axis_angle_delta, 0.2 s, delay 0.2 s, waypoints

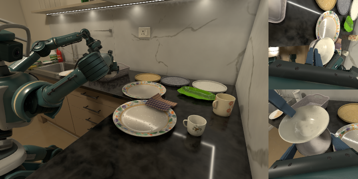R 517 -206 153, 62 51 -59, 64 -77 0, 105. L 544 -125 222, 14 -49 -86, -14 -87 47, 4. Camera -189 -839 424, 78 48 -40, 51 -86 -2

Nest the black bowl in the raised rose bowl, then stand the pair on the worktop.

right position: -0.1 0.4 0.1; rotation: 0.69 -0.59 0.42 0.2; gripper: 10.1
left position: -0.5 -1.2 -2.6; rotation: 0.27 -0.78 -0.57 0.6; gripper: 0.0
